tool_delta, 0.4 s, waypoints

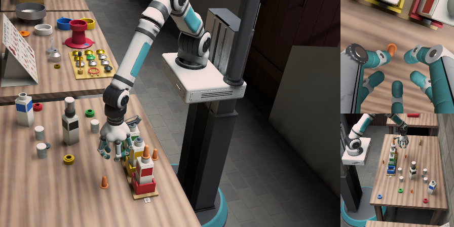R -105 922 1050, 1 100 0, -28 1 -96, 41, tips 0 -29 146, 28 -9 145, 17 23 145, -16 22 145, -27 -9 145. Base. Camera 1093, 6 56 82, 99 -11 0

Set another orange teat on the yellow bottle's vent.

R467516593500499456506t500498501i501499501m502502501r498503501l497500501 B500500500
